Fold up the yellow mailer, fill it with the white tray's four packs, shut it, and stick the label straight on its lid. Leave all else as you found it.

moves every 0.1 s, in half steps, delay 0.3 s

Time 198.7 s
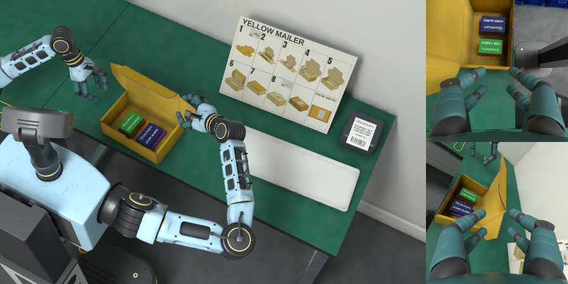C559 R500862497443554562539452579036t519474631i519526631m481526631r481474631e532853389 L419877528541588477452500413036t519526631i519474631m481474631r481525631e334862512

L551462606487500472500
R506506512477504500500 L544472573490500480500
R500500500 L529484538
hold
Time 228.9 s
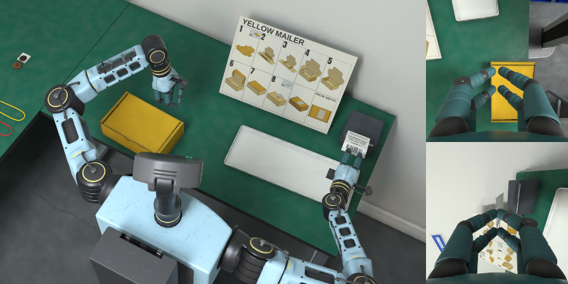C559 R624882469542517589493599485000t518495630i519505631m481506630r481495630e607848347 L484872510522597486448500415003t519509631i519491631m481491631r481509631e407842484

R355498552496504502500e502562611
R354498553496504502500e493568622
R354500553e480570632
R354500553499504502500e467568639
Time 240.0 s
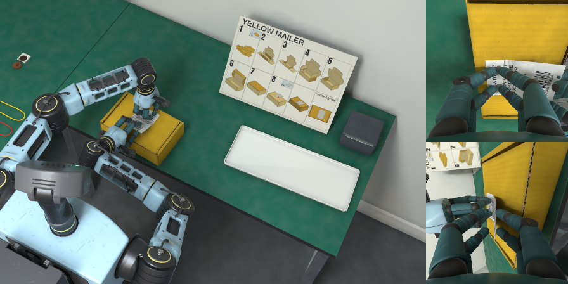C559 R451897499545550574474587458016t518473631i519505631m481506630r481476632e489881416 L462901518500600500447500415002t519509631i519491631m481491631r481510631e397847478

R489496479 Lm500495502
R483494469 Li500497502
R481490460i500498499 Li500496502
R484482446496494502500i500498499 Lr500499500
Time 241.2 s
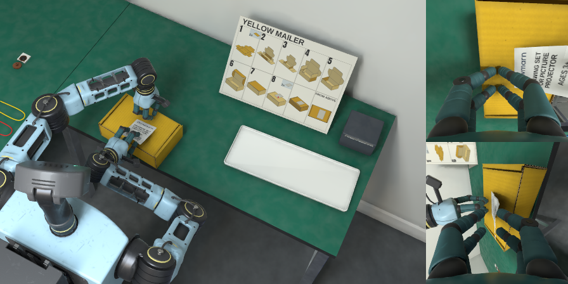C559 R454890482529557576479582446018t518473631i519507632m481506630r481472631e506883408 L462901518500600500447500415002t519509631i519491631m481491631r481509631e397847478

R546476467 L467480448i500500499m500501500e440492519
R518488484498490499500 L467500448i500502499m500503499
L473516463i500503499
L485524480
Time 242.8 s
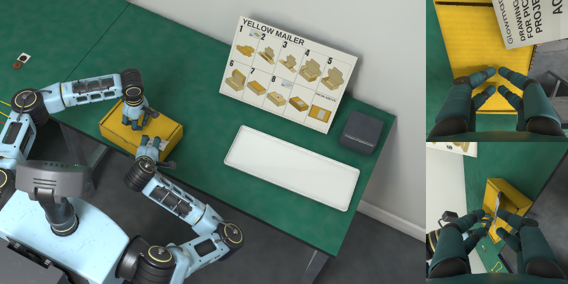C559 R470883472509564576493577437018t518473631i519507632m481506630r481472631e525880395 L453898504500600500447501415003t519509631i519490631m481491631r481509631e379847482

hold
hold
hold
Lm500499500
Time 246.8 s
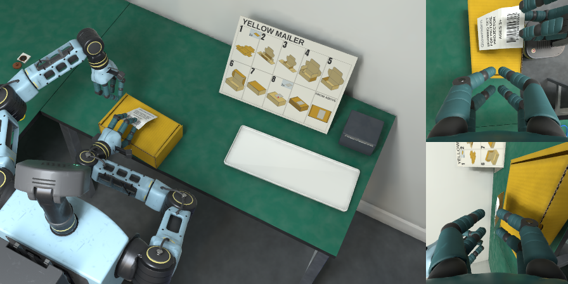C559 R450887496549531582494594468018t518473631i519507632m481506630r481472631e492878418 L435879521522596486446500416003t519509631i519490631m481490631r481509631e365842482

R503522502498502503500
R501524498493500505500
R499526494488500509500
R498528493485500509500
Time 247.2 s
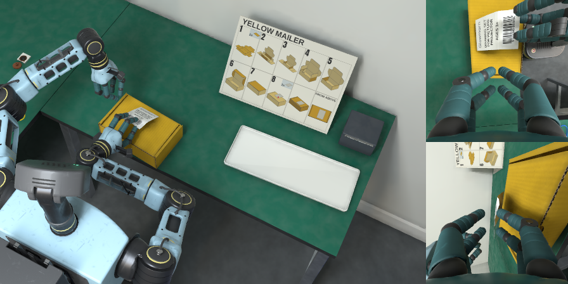C559 R450889497550532581493594467018t518473631i519507632m481506630r481472631e490878418 L435879521522596486446500416003t519509631i519490631m481490631r481509631e365842482

R498526493483500512500
R498526493482500514500
R498520493484500510500
R499512494489500507500
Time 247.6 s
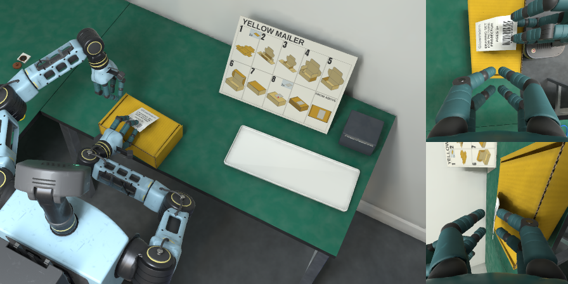C559 R450894497548539578489592461018t518473631i519507632m481506630r481472631e490880417 L435879521522596486446500416003t519509631i519490631m481490631r481509631e365842482

hold
hold
hold
hold
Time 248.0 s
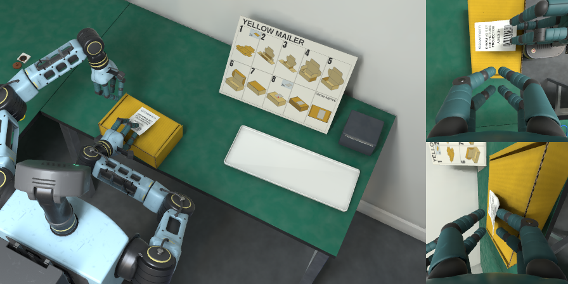C559 R449897496546547575484588455018t518473631i519507632m481506630r481472631e490880416 L435879521522596486446500416003t519509631i519490631m481490631r481509631e365842482

hold
hold
R502498497
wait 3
L533502493507500511500
L568506488512500520500
L598510483519500528500
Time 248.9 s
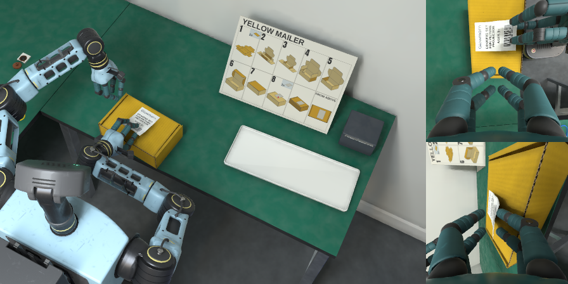C559 R450897496546547575484588455018t518473631i519507632m481506630r481472631e490880416 L435879521522596486446500416003t519509631i519490631m481490631r481509631e365842482

L609514481521500529500
L601524478519500528500
L587538480515500522500
L566556478513500516500
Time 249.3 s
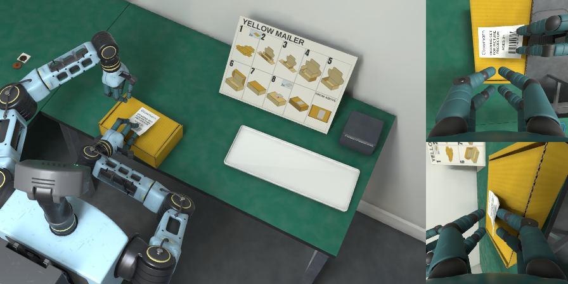C559 R450897496546547575484588455018t518473631i519507632m481506630r481472631e490880416 L447881520511599492445499416003t519509631i519490631m481490631r481509631e378840482

L549568480508500509500
L533572480
L522570485e519526495
L514560488
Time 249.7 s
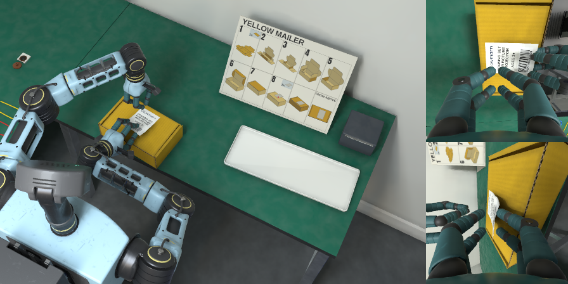C559 R450897496546547575484588455018t518473631i519507632m481506630r481472631e490880416 L458888517500600499446499416003t519509631i519490631m481490631r481509631e391841480

L509550492
L505540494
L501532496
L500522497
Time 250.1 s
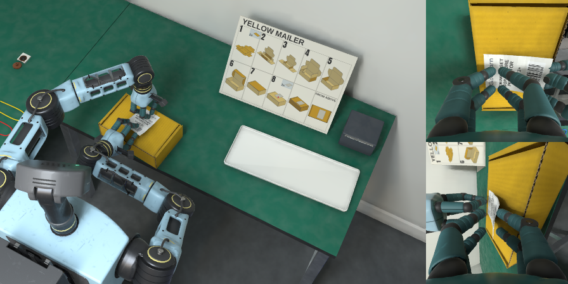C559 R450897496546547575484588455018t518473631i519507632m481506630r481472631e490880416 L461898516500600500445500416003t519509631i519490631m481490631r481509631e394845480

hold
Lr500501500
Lm500500501r500501501
hold
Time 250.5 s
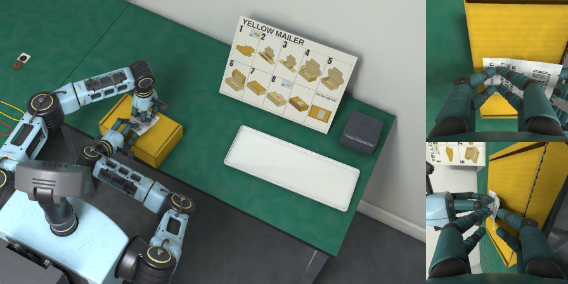C559 R450897496546547575484588455018t518473631i519507632m481506630r481472631e490880416 L461901516500600500445500416003t519509631i519491631m481490631r481509631e394846479

Li500499501
hold
hold
R498498496 Li500498501
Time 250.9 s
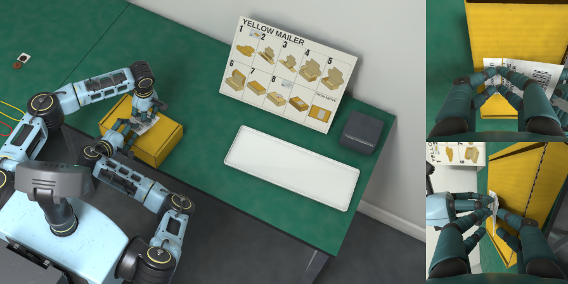C559 R450897496546547575484588455018t518473631i519507632m481506630r481472631e490880416 L461901516500600501445501416002t519509631i519491630m481491630r481509631e394847479

R496498492
R493498487
R491496485i500499500 Lm500499502
R493496487i500499499 Li500497502
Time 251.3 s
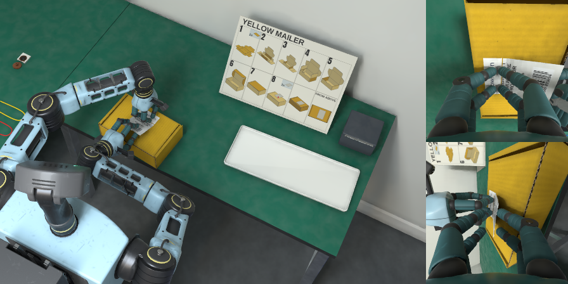C559 R449897496546547575484588455019t518473631i519508632m481506630r481472631e490881416 L461901516500600501445501416002t519509631i519491631m481491631r481509631e394847479

Ri500498499 Lm500498502
Rt500499500r500499500
Rt500498500
hold
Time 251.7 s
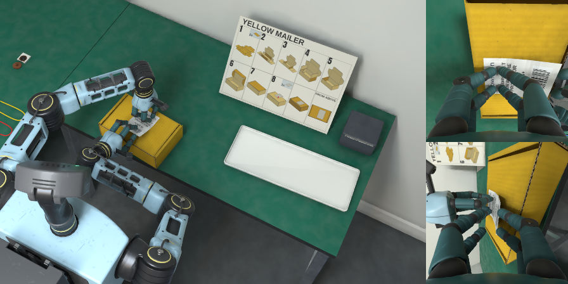C559 R448896494546547576484588455019t518473631i519508632m481506630r481472631e489881416 L461901516500600501445501416002t519509631i519491631m481491631r481510631e394847479

Rt500498500
Li500496501
Lm500497501
R500500500 Lr500500499
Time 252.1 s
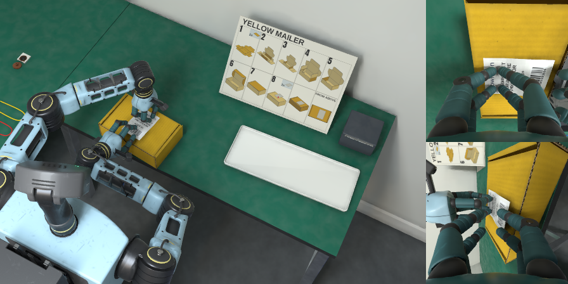C559 R448896494546547575484588455021t518471631i519508632m481506630r481471631e489881416 L461901516500600501445501416002t519509631i519491631m481491631r481510631e394847479

Li500496502m500497502
Lm500497502
hold
hold
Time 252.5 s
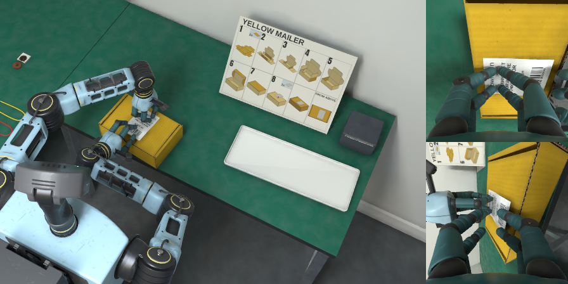C559 R448896494546547575484588455021t518470631i519508632m481506630r481471631e489881416 L461901516500600501445501416002t519509631i519491631m481491631r481510631e394847479

R497492478499500507500t500502500i500520499m500522501r500501500 Li500495502
R495482455496498515500 L498510496
R499472436492496519500 L498498496m500496502
R512464430491492521500 L497486495
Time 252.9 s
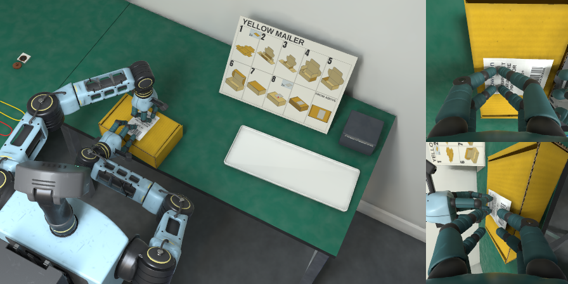C559 R448896493546547575484588455024t518471631i519510632m481509631r481471631e489881416 L461901516500600501445501416002t519509631i519491631m481491631r481510630e394847479

R538460433486484517500 L490476484r500500501
R563454435486476512500e587510457 L482472471
R584450439485470509500m500501500 L475482457i500502499m500501499
R597446441485468506500 L471500452m500502499
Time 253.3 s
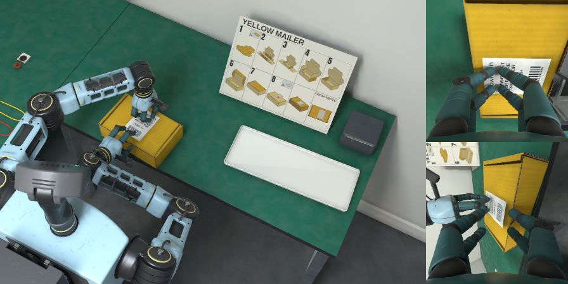C559 R449892484537555575477584450039t518472631i519527631m481527631r481472631e495883413 L461900515500600500445500416006t519509631i519488632m481488632r481510631e393846480

R604442449483470505500 L476520463i500503499
R605438458482472504500 L485530478i500502499m500502499
R604432468482478504500 L493526489
R603430476482482504500 L498512496
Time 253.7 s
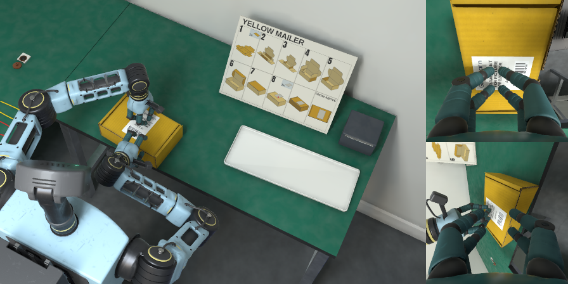C559 R462884475522562575482578440039t518472631i519528631m481528631r481472631e511883405 L457898509500600500445501416005t519509631i519489632m481489632r481510631e386846481

R600428482480484502500 L498494496
R594432487482486504500 L498484493
R567448492486490502500 L489474481
R541468494 L479472468
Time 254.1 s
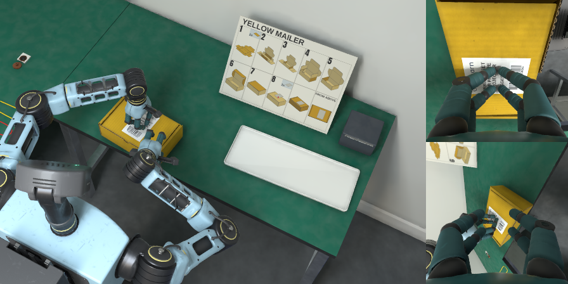C559 R477875471513570570487571431039t518472631i519528631m481528631r481472631e523878398 L456901508500600500445500416003t519509631i519490631m481491631r481510631e385848481

L471486457e461494505
L467502451
L474520462
L486530476
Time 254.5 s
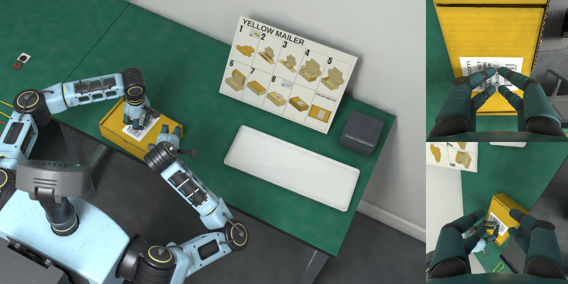C559 R486868470509574567490567427039t518472631i519528631m481528631r481472631e528875396 L454898505500600500445500416003t519509631i519490631m481491631r481510631e381847482

L493526489
hold
hold
hold
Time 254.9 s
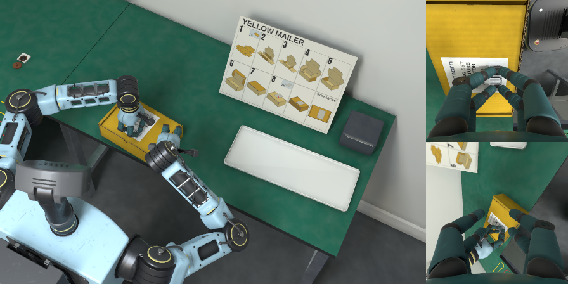C559 R486868470509574566490567426039t518472631i519528631m481528631r481472631e528874396 L451901500500600500445500416003t519509631i519490631m481491631r481510631e377848482

R498500499
hold
Lr500500499
hold
hold
hold
Lm500499501r500500501
R497500498 Li500501501
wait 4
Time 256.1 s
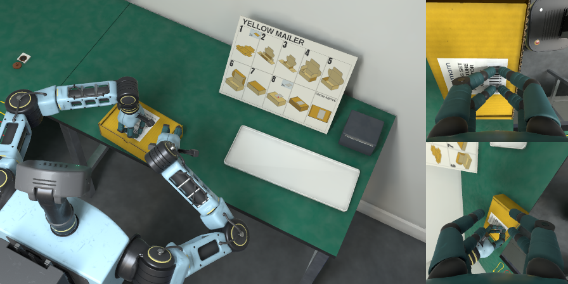C559 R486868470509574566490567426039t518472631i519528631m481528631r481472631e528874396 L451901500500600500445500416003t519509631i519490631m481491631r481509631e377848482

L498480499t500512501i500487500m500486501r500512500
L494454501t500519500i500477499m500476499r500519499
L479428511i500477499m500476499
R498498499 L457416525i500489499m500489499
L429416541i500498500m500499500r500505500
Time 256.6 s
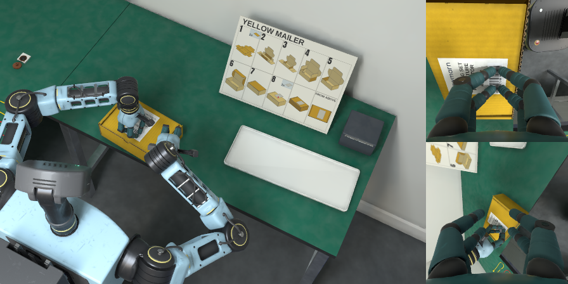C559 R486868470509574566490567426039t518472631i519528631m481528631r481472631e528875396 L451900500500600500445500416013t519515631i519486632m481485632r481514632e377848482

R498498499 L407422557i500502500e439466500
L392424566e431464494
L386426571
L385426572
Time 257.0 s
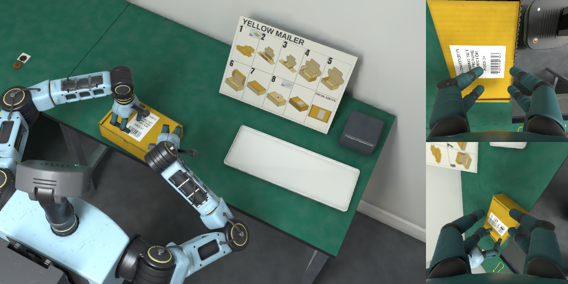C559 R486868470509574566490567427039t518472631i519528631m481528631r481472631e528874396 L445888504500600500445500416042t519528631i519471631m481470631r481528631e370843482

L390428569
L418446550
hold
hold
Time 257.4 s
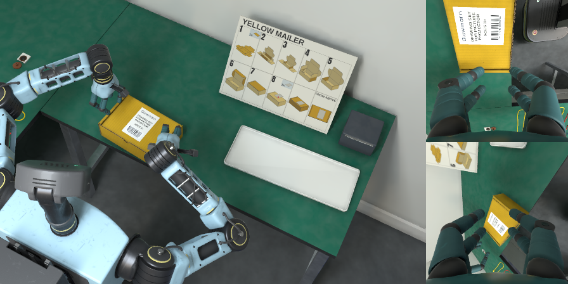C559 R485868470509574566490567426039t518472631i519528631m481528631r481472631e528875397 L428877515501600500445500416041t519528631i519471631m481472631r481528631e360838481

hold
hold
hold
hold
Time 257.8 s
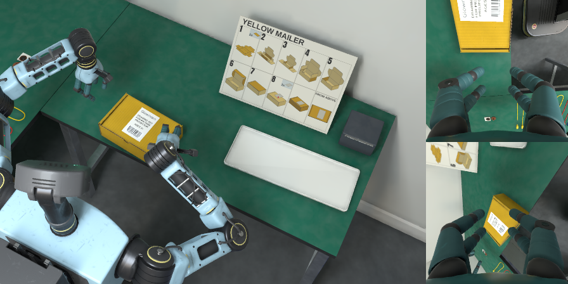C559 R485868470509574566490567426039t518472631i519528631m481528631r481472631e528875397 L420872521501600499445500416041t519528631i519471631m481472631r481528631e358837481

hold
L498500499
hold
hold
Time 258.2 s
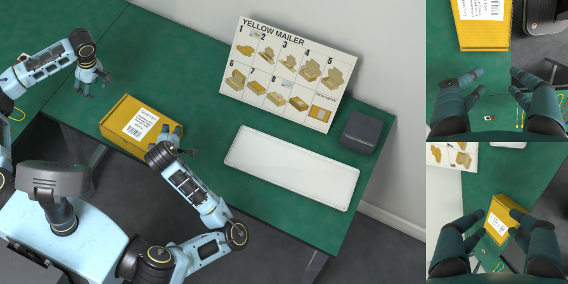C559 R485868470509574566490567426039t518472631i519528631m481528631r481472631e528875397 L420872521500600500445500416041t519528631i519471631m481472631r481528631e358837481

hold
hold
hold
hold
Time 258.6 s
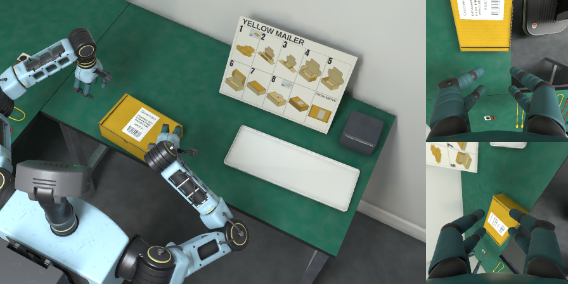C559 R485868470509574566490567426039t518472631i519528631m481528631r481472631e528875397 L420872521500600500445500416041t519528631i519471631m481472631r481528631e358837481

hold
hold
hold
L500498497
done
